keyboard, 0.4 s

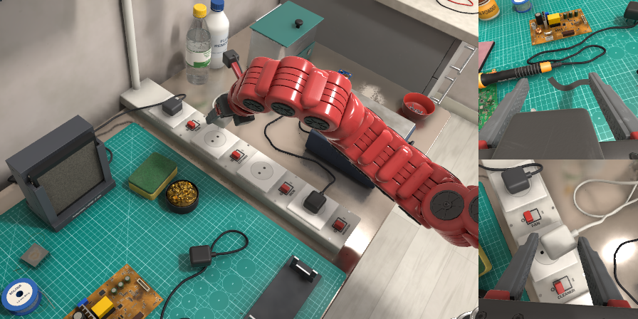R 34 652 640, -23 84 49, 92 2 40, 52. L -5 670 76, -56 58 60, 75 4 66, 80. Camera 750, 8 78 62, 99 -11 0

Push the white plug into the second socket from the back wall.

R> a5 f2 s7 e2 x10
